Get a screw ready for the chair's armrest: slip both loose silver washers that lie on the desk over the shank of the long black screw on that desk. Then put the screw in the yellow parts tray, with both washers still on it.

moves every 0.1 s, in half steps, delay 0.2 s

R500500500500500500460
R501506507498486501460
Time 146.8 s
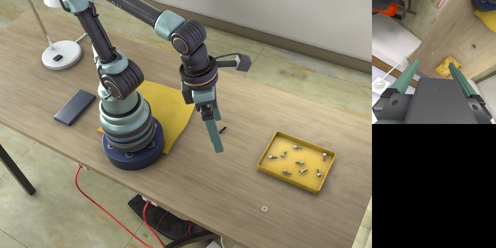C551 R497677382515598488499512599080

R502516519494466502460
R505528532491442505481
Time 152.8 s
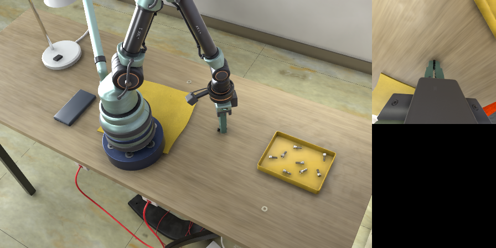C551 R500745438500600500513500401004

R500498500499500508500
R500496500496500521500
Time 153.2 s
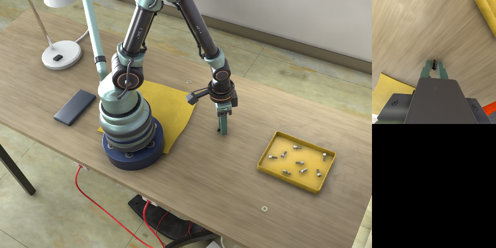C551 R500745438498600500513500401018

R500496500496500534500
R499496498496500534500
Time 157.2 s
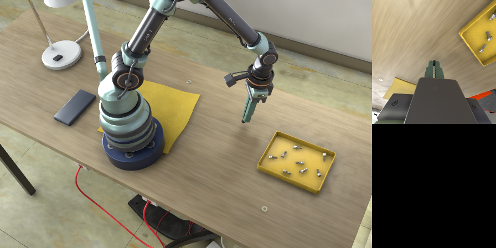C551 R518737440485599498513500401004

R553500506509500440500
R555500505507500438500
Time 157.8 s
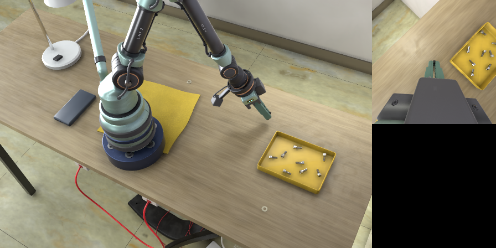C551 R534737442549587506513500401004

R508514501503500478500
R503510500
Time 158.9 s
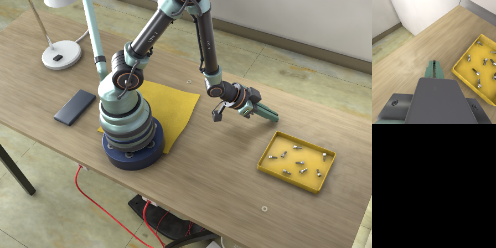C551 R538741442569571509513500401004

R500500500
hold
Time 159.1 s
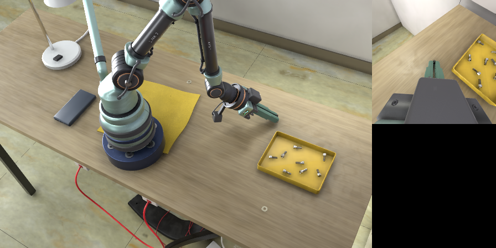C551 R538741442570571509513500401004

R500500500500500500500
hold
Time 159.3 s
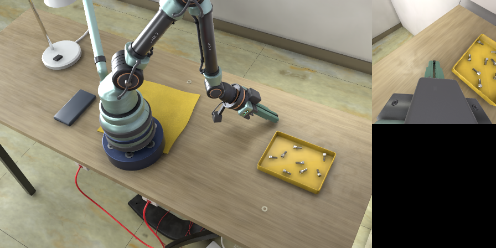C551 R538741442570571509513500401004

hold
hold
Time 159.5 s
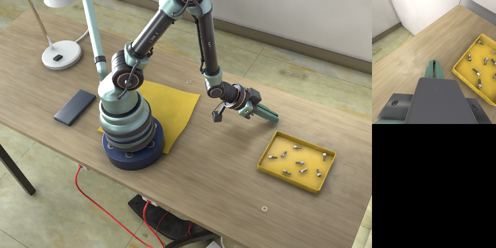C551 R538741442570571509513500401004

R500500500500500500520
hold
hold
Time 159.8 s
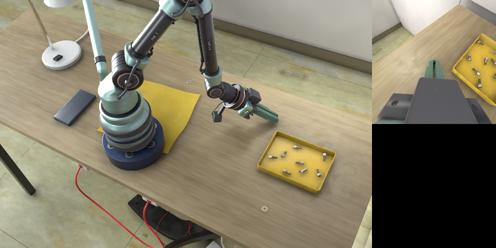C551 R538741442570571509513500401004

hold
hold
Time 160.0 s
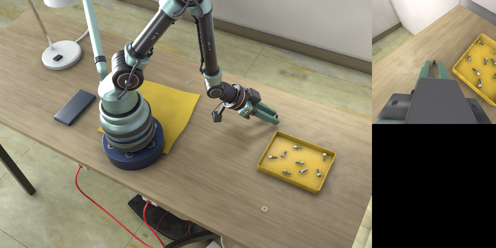C551 R538741442570571509513500401024

hold
R492494496499502506500
R477482487498504514500
R467476462499510524500
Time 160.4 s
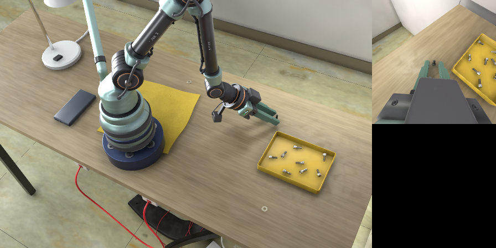C551 R538741442570571509513500401024

R468480424498522532500
R474488396499530531500
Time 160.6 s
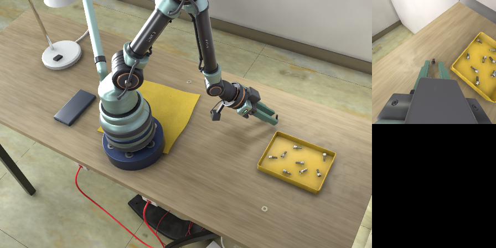C551 R536740441566574508512500401024

R481490382501534527500
R483492378502536522500
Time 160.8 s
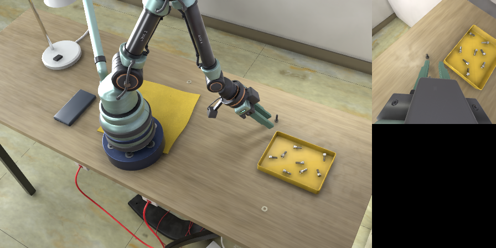C551 R533738437560580505507500400024

R483492376501536514500
R482496377502534516500
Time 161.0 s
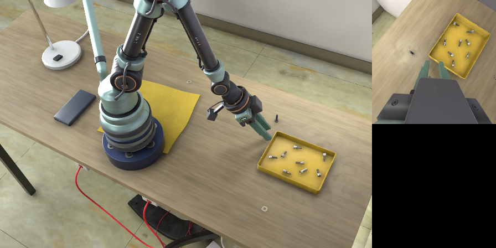C551 R531737425551586498495500400024

R480502381507534528500
R478506385513532539500
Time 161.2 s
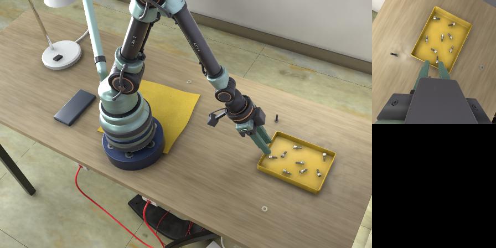C551 R529735410543590491479500402024

R476508389518530542500
R478514401517528538500
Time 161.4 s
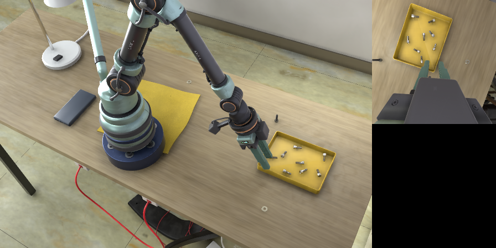C551 R527735398533594489467500406024

R482526420515522529500
R487534444511514517500
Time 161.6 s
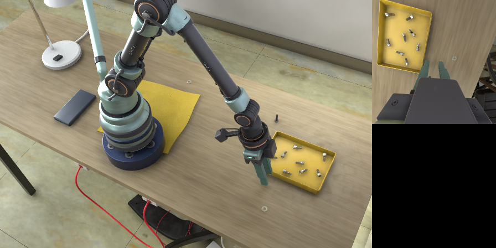C551 R525736387517598492457500410024

R494534467505508509500
R498526481502504503500
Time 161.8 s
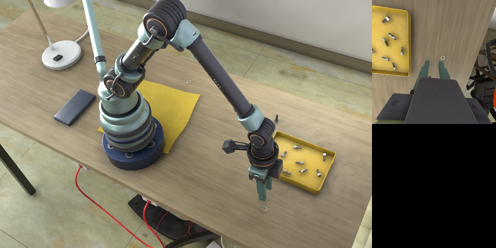C551 R523739378505600497449500414024

R499512493501502502500
hold
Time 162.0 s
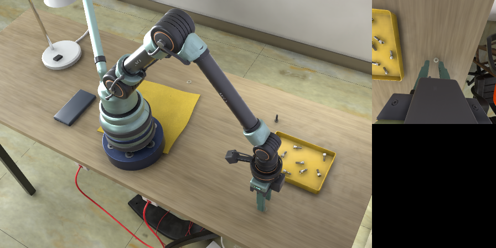C551 R522741374501600499447500415024

hold
R500500500500500500497
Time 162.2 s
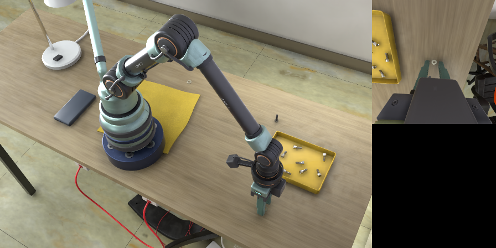C551 R522744373500600500446500416024

R502504499
R502508499
R502510499
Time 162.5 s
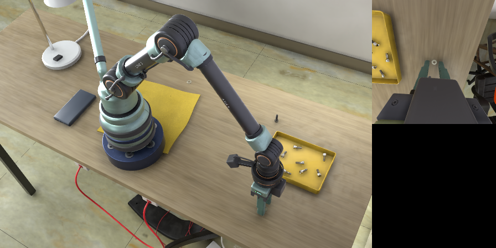C551 R522744373500600500446500416024

R502508499
R502506499
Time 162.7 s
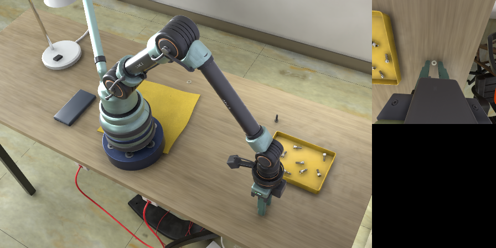C551 R522744373500600500446500416021

R500500500
hold
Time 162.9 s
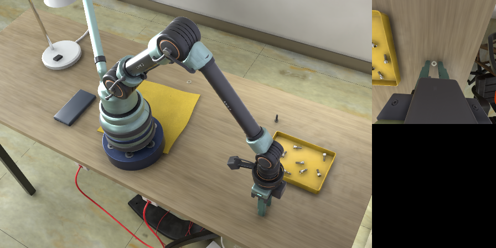C551 R522745373500600500446500416021

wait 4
R502500499500500500489
hold
hold
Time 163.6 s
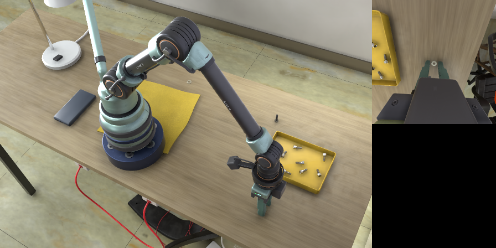C551 R522745373500600500446500416021

hold
hold
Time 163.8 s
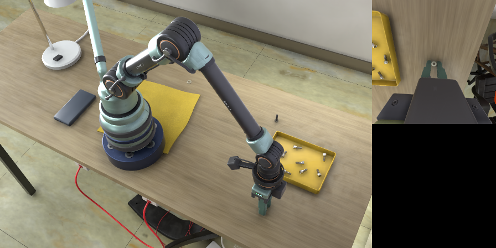C551 R522745373500600500446500416014

hold
R505480516500496500500
R508460537499490498500
R518452562493482488500
